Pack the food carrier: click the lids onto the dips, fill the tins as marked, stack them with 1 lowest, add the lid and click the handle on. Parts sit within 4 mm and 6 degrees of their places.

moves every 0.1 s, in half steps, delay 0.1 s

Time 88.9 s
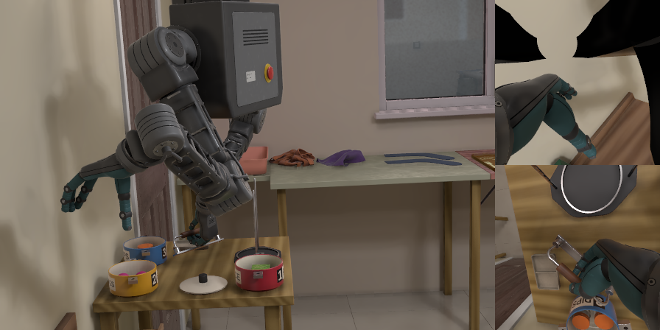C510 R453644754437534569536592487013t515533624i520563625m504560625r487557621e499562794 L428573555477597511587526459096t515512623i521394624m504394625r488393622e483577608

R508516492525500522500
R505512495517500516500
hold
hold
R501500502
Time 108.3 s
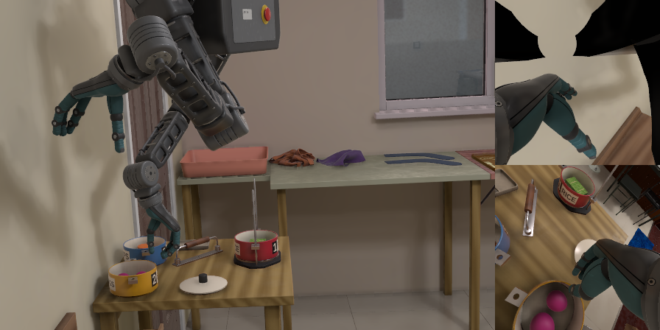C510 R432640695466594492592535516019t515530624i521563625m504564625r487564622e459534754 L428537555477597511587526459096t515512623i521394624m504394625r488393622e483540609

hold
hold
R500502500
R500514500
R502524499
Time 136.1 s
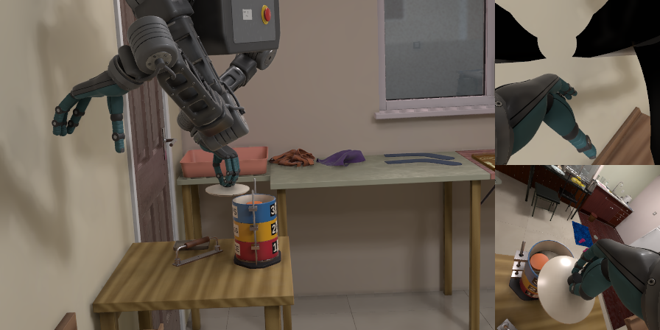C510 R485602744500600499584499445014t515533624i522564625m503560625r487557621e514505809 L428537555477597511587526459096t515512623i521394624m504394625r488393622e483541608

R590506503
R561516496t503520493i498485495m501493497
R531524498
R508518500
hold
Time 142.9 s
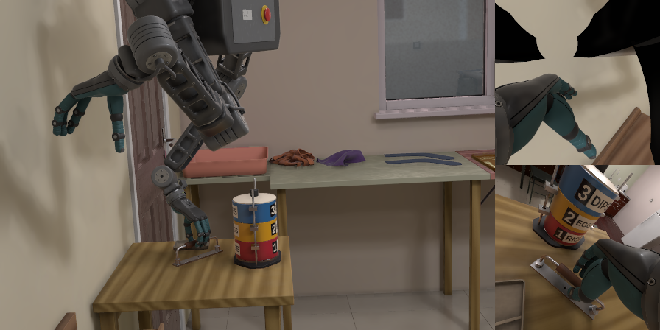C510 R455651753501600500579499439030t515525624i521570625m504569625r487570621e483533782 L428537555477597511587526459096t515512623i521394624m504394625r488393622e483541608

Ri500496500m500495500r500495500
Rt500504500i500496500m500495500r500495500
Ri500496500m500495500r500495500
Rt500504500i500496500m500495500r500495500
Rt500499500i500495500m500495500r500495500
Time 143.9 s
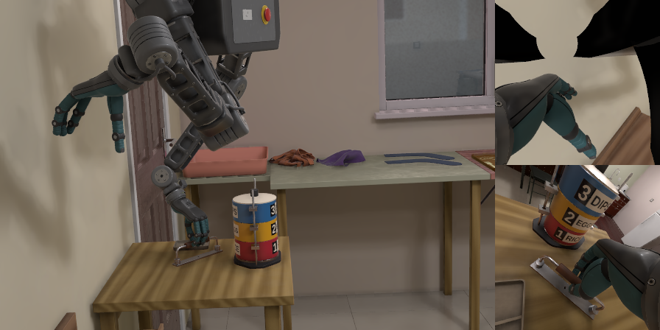C510 R455651753501600500579499439014t515532624i521562625m504560625r487556622e483533782 L428537555477597511587526459096t515512623i521394624m504394625r488393622e483541608

R500490500i500492497m500495498
R501476502500496500500
R501458502500492500500r500498499
R501430502500484500500i499492498
R502408499500478500500
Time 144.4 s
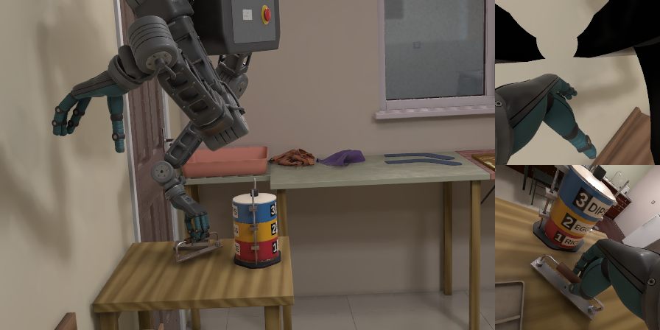C510 R455644753501600500582499442013t516532624i521562625m504559625r488556621e486529789 L428537555477597511587526459096t515512623i521394624m504394625r488393622e483541608

R506394500500474500500
R512392499500474500500e514448552
R526392495500472500500
R540396493500470500500
R559408490499470498500
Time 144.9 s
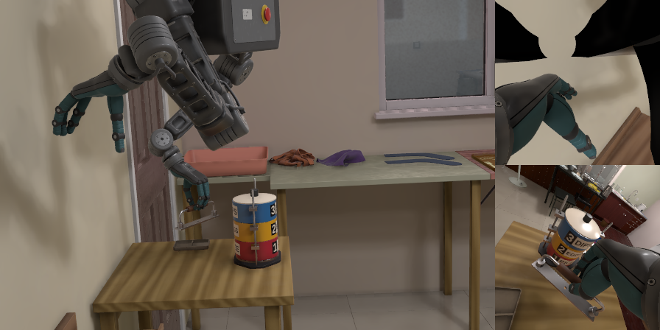C510 R459617752500600500593500464013t516532624i521562625m504559625r488555621e492515802 L428537555477597511587526459096t515512623i521394624m504394625r488393622e483540608

R571418487499470498500
R585430483499472498500
R593440483500472500500
R597446484500474500500
R597448484499474498500
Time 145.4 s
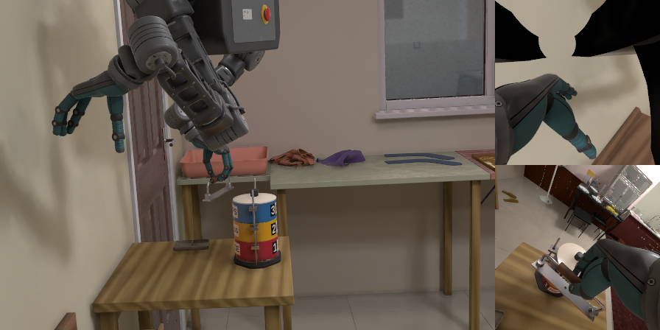C510 R479597749500600500599500489013t516532624i521562625m504559625r488555621e504506809 L428537555477597511587526459096t515512623i521394624m504394625r488393622e483540608

R595452483499476498500
R585458485500476500500t499513496m501497499
R561482490500480500500
R534506495501486498500
R512514497501492498500
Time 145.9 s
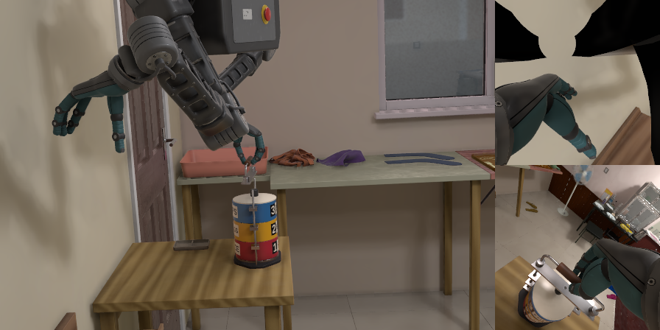C510 R500588745500600499600500510013t515532624i521562625m505559625r488556621e512503810 L428537555477597511587526459096t515512623i521394624m504394625r488393622e483540608

hold
R500500500500500500500
R500500500
hold
R500504500499498498500
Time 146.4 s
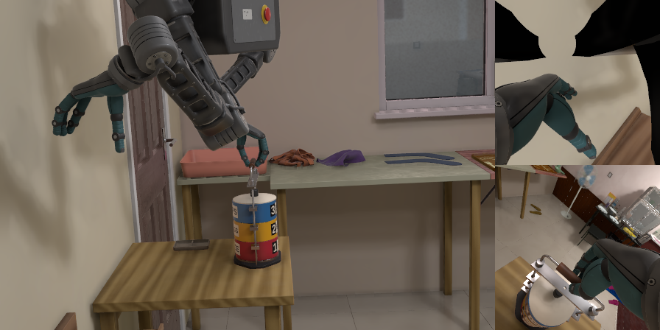C510 R501589745500600500599500512013t515532624i521562625m505559625r488556621e512504810 L428537555477597511587526459096t515512623i521394624m504394625r488393622e483540609

R498508501
R498512499499498498500
R498512501499498498500
R500512500
R500510500
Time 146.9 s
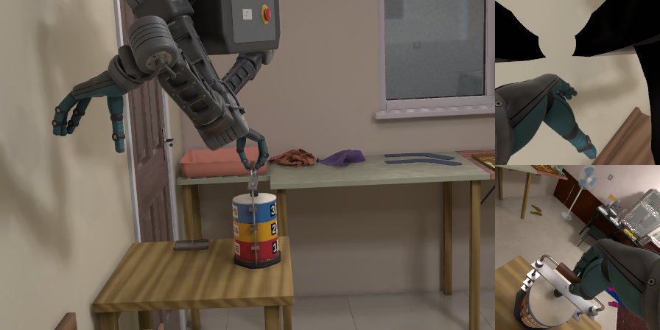C510 R501592745502600499599498514013t515532624i521562625m505559625r488556621e510506809 L428537555477597511587526459096t515512623i521394624m504394625r488393622e483540609

R500510500
R498512501
R500512500
R500510500
R500506500
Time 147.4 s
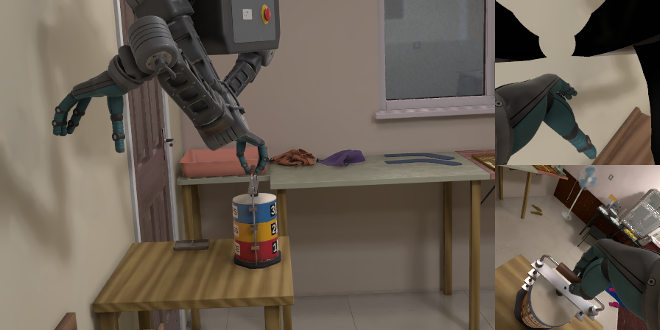C510 R501595745502600499599498514013t515532624i521562625m505559625r488556621e509507808 L428537555477597511587526459096t515512623i521394624m504394625r488393622e483540609

hold
hold
R496500499t499507498i500496499m500498499r500499500
R494498500500502500500t500501500i500499500m500499500r500499500
R496492499501512502500t500498500i500502500m500502500r500502500
R500484500501522502500t500497500i500503500m500503500r500503500
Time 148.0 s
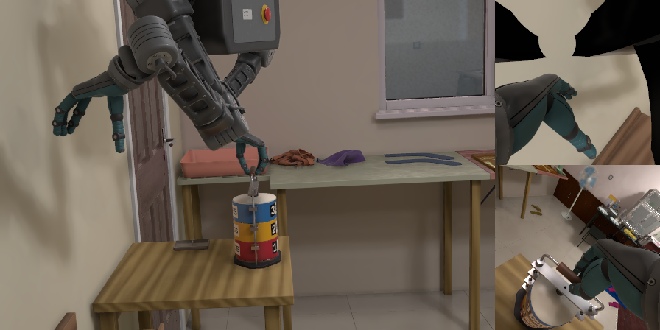C510 R500595745502600499599498512015t515531624i521563626m505560626r487556622e510507809 L428537555477597511587526459096t515512623i521394624m504394625r488393622e483540609

R504480501501528502500
R506480500499526502500i500501500
R504488501499516502500m500502500r500506500
Rm500502500
Rr500505500
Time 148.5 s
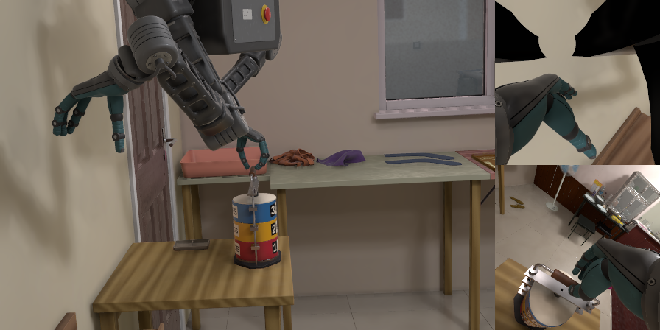C510 R501591745500600499600500493020t515529624i521565626m505564625r487562622e515502811 L428537555477597511587526459096t515512623i521394624m504394625r488393622e483540608

hold
Rt500505500i500494500m500495500r500495500
hold
Ri500494500m500495500r500494500
Rt500504500m499497500
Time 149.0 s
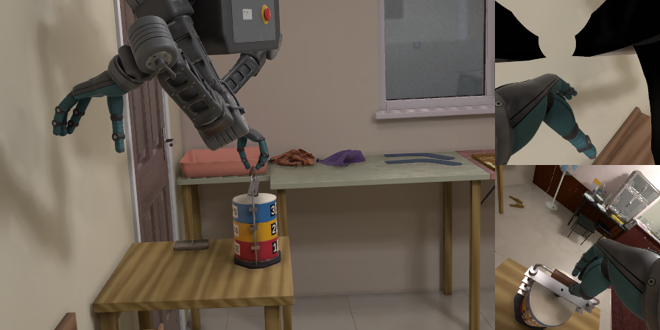C510 R501591745500600499600500493012t515533624i521560626m505560626r487560622e515502811 L428537555477597511587526459096t515512623i521394624m504394625r488393622e483540609

Rt500508498i500494498m500497499
Rt500502501i500499500m500499500
Rt500506498i500495499m500497499
R500506500t500497501i500502501m499500500
R500512500t500498500
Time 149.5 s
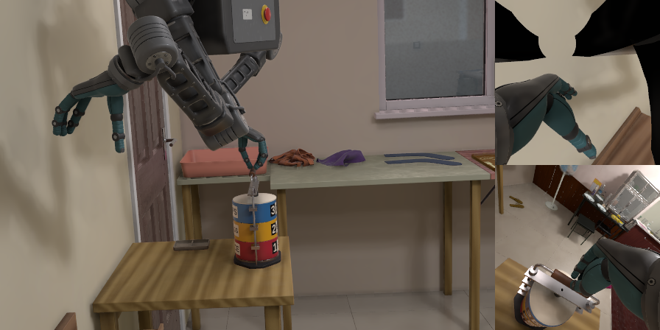C510 R501591745500600499600500493001t515540623i521554625m504556625r487558622e514502810 L428537555477597511587526459096t515512623i521394624m504394625r488393622e483540609

R500514500m500501500
R500516500t500497501
R500520500t500496502
R500520500i501500500
R500522500t499495502
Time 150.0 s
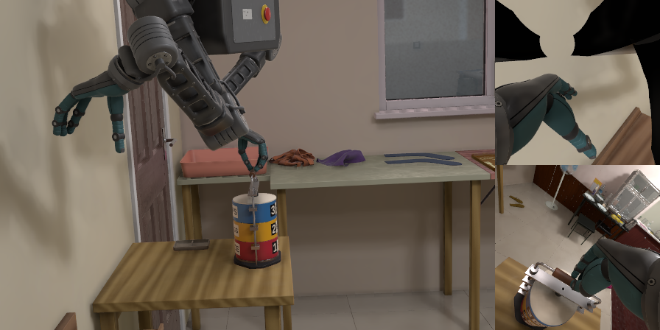C510 R501593745500600499600500494003t515539623i521557626m504558625r487558622e514502810 L428537555477597511587526459096t515512623i521394624m504394625r488393622e483540609

Rt499494502m500500501
Rt499493502
hold
R500518500t499485502i500507499m501506500r500506500
R500506500t499471501i500517498m501518500r500516500
R499490498t500466501i500522499m501520500
R494464500t500484499i499515500r500511500
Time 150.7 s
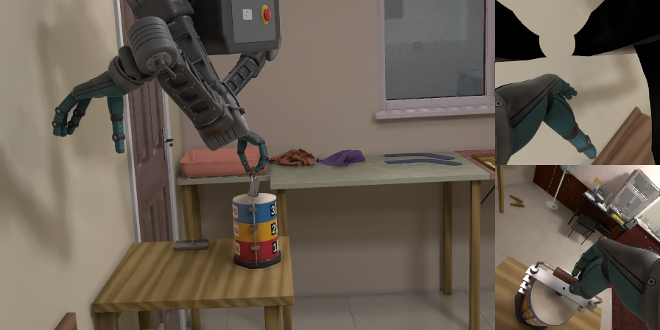C510 R501593745500600499600500494035t514520625i522569624m505569626r487569622e514503810 L428537555477597511587526459096t515512623i521394624m504394625r488393622e483541608

R482450503t500501500i499505501m499504500r500506500
R463442502t500507500i500499501e484482511
R444438501t500506500
R436436503
R442440501
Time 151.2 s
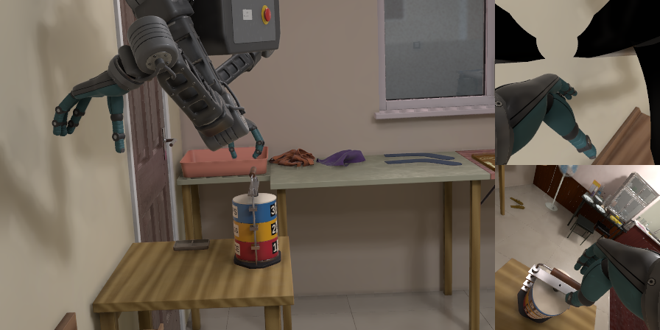C510 R492579745500600499600500493047t515516624i521577625m504577626r487577622e510499812 L428537555477597511587526459096t515512623i521394624m504394625r488393622e483541608

R457454501
R471470502
R485486500
hold
hold
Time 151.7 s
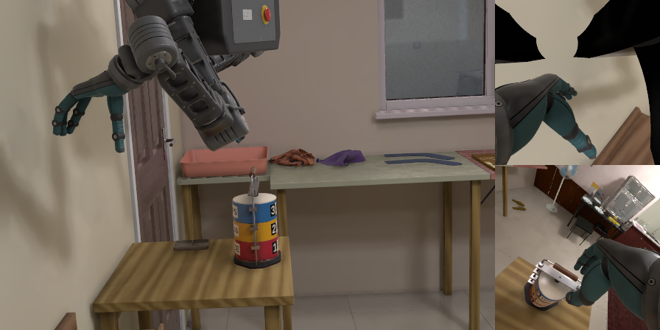C510 R483570746500600499600500493046t515516624i521577625m504577626r487577622e506498813 L428537555477597511587526459096t515512623i521394624m504394625r488393622e483541608

hold
hold
hold
hold
hold
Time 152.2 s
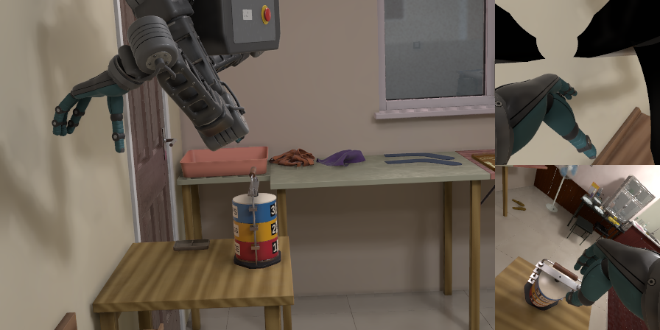C510 R483570745500600499600500493046t515516624i521577625m504577626r487577622e506498813 L428537555477597511587526459096t515512623i521394624m504394625r488393622e483541608

hold
hold
hold
hold
hold
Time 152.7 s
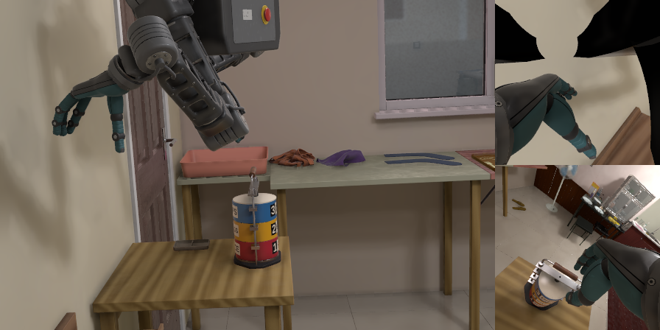C510 R483570745500600499600500493046t515516624i521577625m504577626r487577622e506498813 L428537555477597511587526459096t515512623i521394624m504394625r488393622e483541608

done
